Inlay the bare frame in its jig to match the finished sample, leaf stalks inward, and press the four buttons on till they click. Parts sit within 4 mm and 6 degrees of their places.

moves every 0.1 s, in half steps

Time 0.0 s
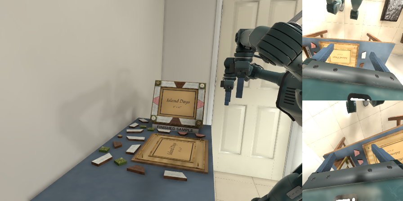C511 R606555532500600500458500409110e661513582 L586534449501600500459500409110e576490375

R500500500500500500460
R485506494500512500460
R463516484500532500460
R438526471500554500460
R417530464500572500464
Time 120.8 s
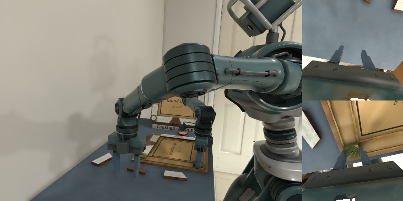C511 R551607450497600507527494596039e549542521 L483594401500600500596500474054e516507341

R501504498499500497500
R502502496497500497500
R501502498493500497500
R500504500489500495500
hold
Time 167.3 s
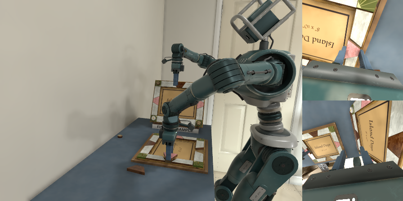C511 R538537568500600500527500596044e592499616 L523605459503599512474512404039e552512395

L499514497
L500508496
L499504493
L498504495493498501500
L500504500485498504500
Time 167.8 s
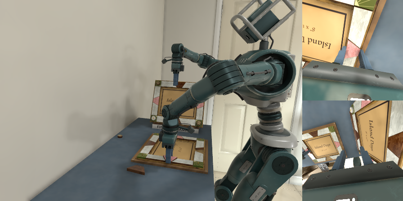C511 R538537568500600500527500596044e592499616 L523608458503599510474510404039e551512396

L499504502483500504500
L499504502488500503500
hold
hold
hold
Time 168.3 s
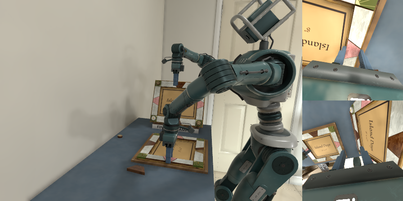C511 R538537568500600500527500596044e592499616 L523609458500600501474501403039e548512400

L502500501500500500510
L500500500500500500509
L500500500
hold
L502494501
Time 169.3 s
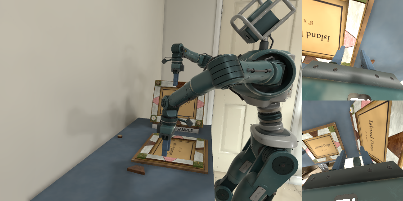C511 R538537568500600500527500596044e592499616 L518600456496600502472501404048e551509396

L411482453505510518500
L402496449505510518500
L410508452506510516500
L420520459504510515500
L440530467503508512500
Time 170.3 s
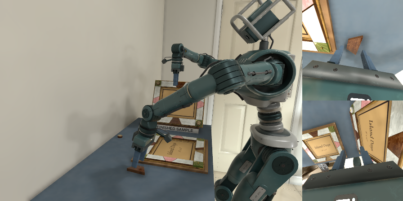C511 R538537568500600500527500596044e592499616 L489605441478597510461500408054e552512395

hold
L500512500
L500524500
L500526500
L500520500
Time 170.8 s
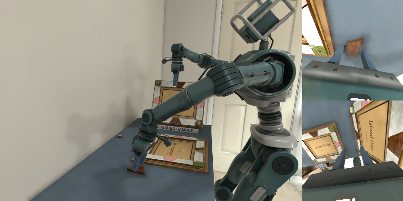C511 R538537568500600500527500596044e592499616 L489608441478597510461500408054e551514396

L500512500
L500506500500502500476
hold
L500500500500500500500
L500500500
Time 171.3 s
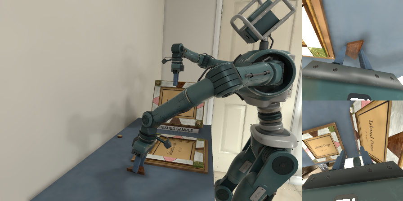C511 R538537568500600500527500596044e592499616 L490610441478597510460500408039e551515396

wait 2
L500498500
L500486500
L502472501500498500500
L516458509500484500500
L533452519497466501500
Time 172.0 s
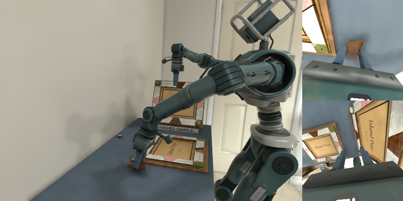C511 R538537568500600500527500596044e592499616 L491605441477597509465500406039e553512394

L559458534496450500500
L583468549496440500500e498494499
L596478559496434500500e488502512
L602486562496430500500
L604492562496428498500
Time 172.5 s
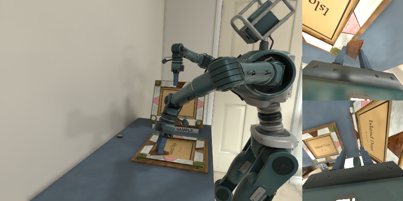C511 R538537568500600500527500596044e592500616 L511597453476597493513496401039e551510396

L604498562496430498500
L606500563496430498500
L607502564497430497500
L607506564498430495500
L606510563500430496500
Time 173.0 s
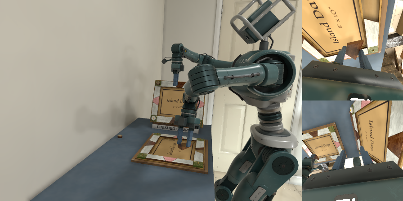C511 R538537568500600500527500596044e592500616 L543597472491597476575491435039e540517415

L598516560499436497500e477536577
L586520553499444497500e486538568
L560526537499460497500
L536530522501478498500
L515520511503490499500
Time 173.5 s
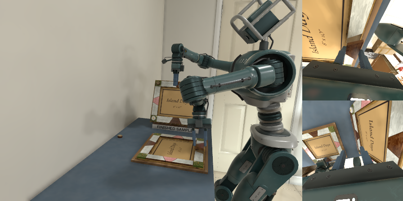C511 R538537568500600500527500596044e592500616 L562602484504596473595488471039e537527431

L505508504
hold
hold
L499506502498500499500
L499514502
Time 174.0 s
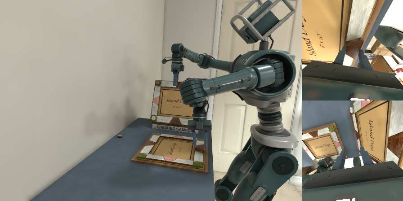C511 R538537568500600500527500596044e592500616 L563604485505596474596488474039e537528431

L497518501
L497516501
L496508500
L493504501
L495502502503500508500
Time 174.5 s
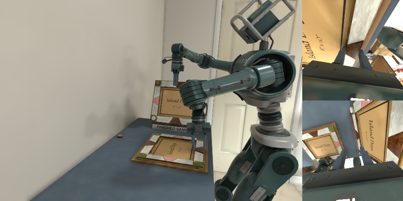C511 R538537568500600500527500596044e592500616 L562607485505596473596487474039e537530432

L500504500504500517500
L500504500504500517500
L502504501503500512500
hold
hold
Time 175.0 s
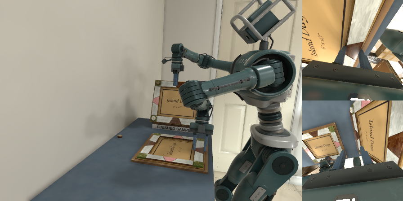C511 R538537568500600500527500596044e592500616 L563608485494597476596499474039e537531433

hold
hold
hold
L499502497
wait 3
L501502498499500502510
L501502498499500502509
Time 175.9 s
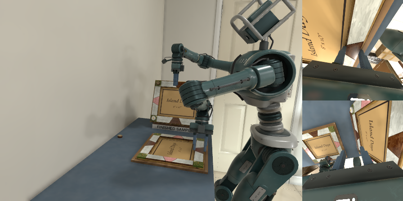C511 R538537568500600500527500596044e592500616 L563608485494597477596500474039e537530432

hold
hold
hold
hold
R500488509500512500500 L500494500
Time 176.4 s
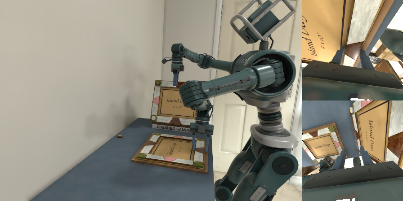C511 R538537568500600500527500596044e592500616 L563608485494597476596500474048e537531432

R503466528501532498500e517472507 L500480500
R506448553499556497500e529458513 L498468506505500498500
R510438576497576497500e548452521 L497462512515500496500
R511446594495588496500e553462523 L494460524522500494496
R511462605495590496500e551480524 L489460536527500494500
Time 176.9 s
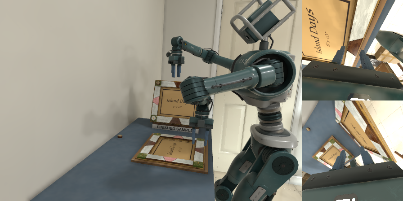C511 R540524585502600497575501566044e602490620 L562600488496599486596500474044e537526427

R511484610495590496500e547504527 L488466538525500493500
R515502611494592498500e551514529 L488476532517500496500
R520520609496590500500e559520530 L491488520510500498500
R525538603496586500500 L496496509
R520562585494564499500 L499498502
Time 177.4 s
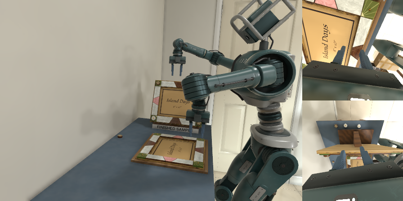C511 R545526614498599490599500487044e617494628 L559594495500600500596500474044e537524424

R508586562496530500500
R497602538495506502500
R489610521495500502500
R481614509495498502500
R476614500495498502500
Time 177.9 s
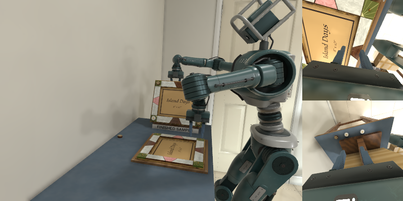C511 R544554625496599485597500474044e620504631 L559594495500600500596500474044e537524424

R476614496495500502500e478528495
R475612493495500502500
R475610493495500502500
R475612491495500502500
R477608492495500502500
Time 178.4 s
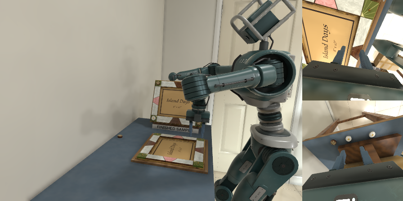C511 R537585623495598480597499474044e612514628 L559594495500600500596500474044e537524424

R481596494495500502500
R486578496497500503500
R492558499
R496536498
R498516499
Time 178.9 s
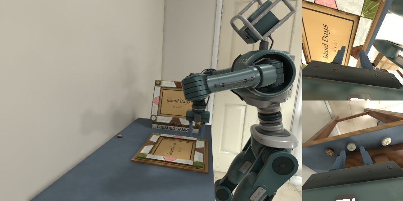C511 R534605622494597477597500474044e606524624 L559594495500600500596500474044e537524424

hold
hold
R498508499498500499500
R496518498
R497522497
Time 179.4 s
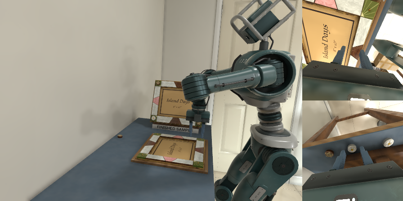C511 R533607622494597476597499474044e604525623 L559594495500600500596500474044e537524424

R498516499
R500512500
R500508500500500500474
hold
hold
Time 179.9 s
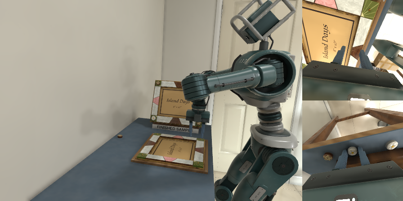C511 R533610622494597476597500474029e604527622 L559594495500600500596500474044e537524424

hold
R500496500
R500486500
R500472500
R504450502
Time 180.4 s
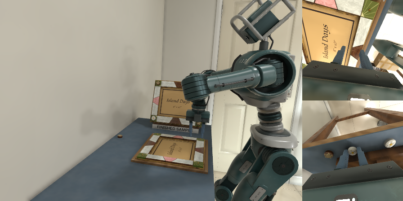C511 R533607622494597476597500474027e604525623 L559594495500600500596500474044e537524424

R507428503
R514404504
R522386505e538446523
R528378506e543448521
R530378506e544454519
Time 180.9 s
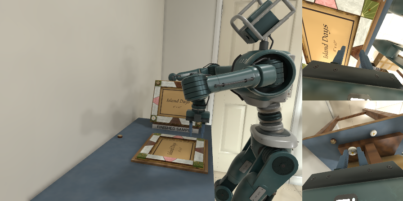C511 R537580623494597477597500474027e614513629 L559594495500600500596500474044e537524424

R530378506e536456511
R529380504
R523378497
R516378487
R503380473
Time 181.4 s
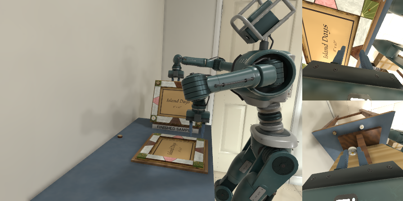C511 R544546623494597476597500474027e622503631 L559594495500600500596500474044e537524424

R490386457
R473402436
R459422419500496500500
R450446404500476500500
R447472396500452500500e420468454
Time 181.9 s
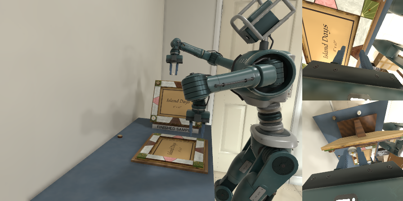C511 R537522604496597476598500482027e609493625 L559594495500600500596500474044e537524424

R446494389500430500500e411478444
R447514390500420500500
R451534392500414500500
R455546398499414502500
R463560405499416502500
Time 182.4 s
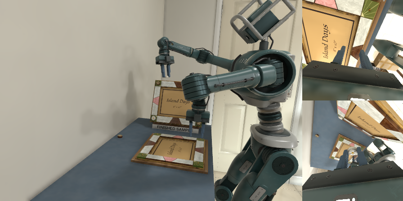C511 R523527574514597479585500553027e585492607 L559594495500600500596500474044e537524424

R467576411500414500500
R473590423500414500500
R477598431499414502500
R482604442499414502500
R487610449500414500500
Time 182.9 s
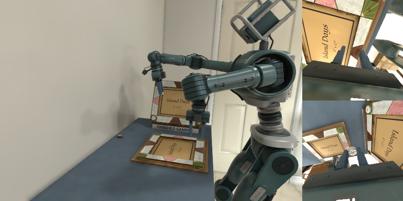C511 R516548555524597493527500596027e570503588 L559594495500600500596500474044e537524424

R489614454500414500500
R490616458499414502500
R491614461499414502500
R493616462499414502500
R490606467500422500500
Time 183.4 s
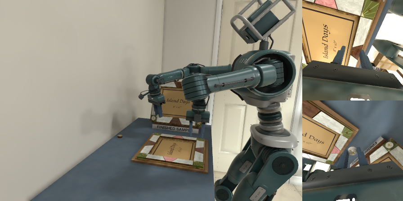C511 R513580543521597513448500586027e565517573 L559594495500600500596500474044e537524424

R491592474500436500500
R495574482499456502500
R498552490499474502500
R498526495
R499508497500496500500
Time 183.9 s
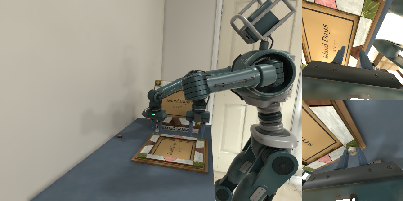C511 R512601538513597521416500555027e565526565 L559594495500600500596500474044e537524424

hold
hold
hold
hold
R502506501498502499500
R502514501
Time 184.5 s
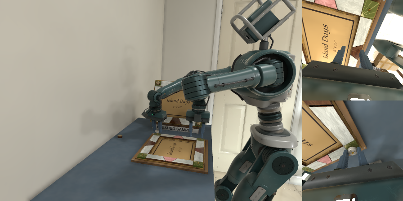C511 R512602538514597520416500555027e565526565 L559594495500600500596500474044e537524424

R502516501
R500512500
R500508500
R500506500
hold
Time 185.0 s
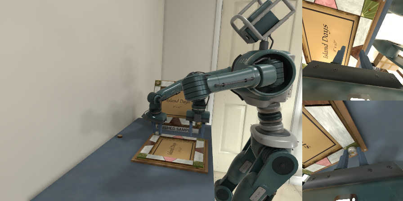C511 R512605538514597520416500555027e565528564 L559594495500600500596500474044e537524424

hold
hold
R500500500500500500510
R500500500500500500507
hold
hold
